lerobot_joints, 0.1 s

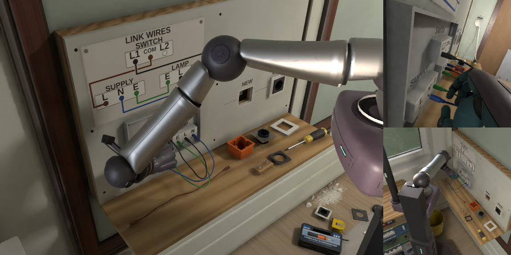R joints 8 94 35 52 94 -101 1, 585 -111 117, 10 -53 -84, -66 -67 34, 5, tips 18 33 106, 18 61 108, 6 44 72, -10 40 65, -22 39 59. Torso joints 956. Base. Camera 381 666 802, 11 -81 -57, -99 -14 0
{"j1.pos": 8.1, "j2.pos": 94.1, "j3.pos": 35.5, "j4.pos": 51.9, "j5.pos": 93.6, "j6.pos": -100.9, "j7.pos": 0.8, "grip.pos": 5, "thumb_x.pos": 17.6, "thumb_y.pos": 32.7, "thumb_z.pos": 106.4, "index_x.pos": 17.8, "index_y.pos": 61.4, "index_z.pos": 108.2, "middle_x.pos": 6.3, "middle_y.pos": 43.8, "middle_z.pos": 71.6, "ring_x.pos": -9.9, "ring_y.pos": 40.2, "ring_z.pos": 64.6, "little_x.pos": -21.5, "little_y.pos": 39.1, "little_z.pos": 58.6, "t1.pos": 956.4, "forward.pos": 0.0, "left.pos": 0.0, "turn_left.pos": 0.0}

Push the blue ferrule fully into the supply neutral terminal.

{"j1.pos": 8.1, "j2.pos": 94.1, "j3.pos": 35.5, "j4.pos": 51.9, "j5.pos": 93.6, "j6.pos": -100.9, "j7.pos": 0.7, "grip.pos": 0, "thumb_x.pos": 17.6, "thumb_y.pos": 36.7, "thumb_z.pos": 106.4, "index_x.pos": 18.8, "index_y.pos": 56.4, "index_z.pos": 108.2, "middle_x.pos": 6.3, "middle_y.pos": 43.9, "middle_z.pos": 74.1, "ring_x.pos": -9.9, "ring_y.pos": 40.2, "ring_z.pos": 65.5, "little_x.pos": -21.4, "little_y.pos": 39.0, "little_z.pos": 59.3, "t1.pos": 956.4, "forward.pos": 0.0, "left.pos": 0.0, "turn_left.pos": 0.0}
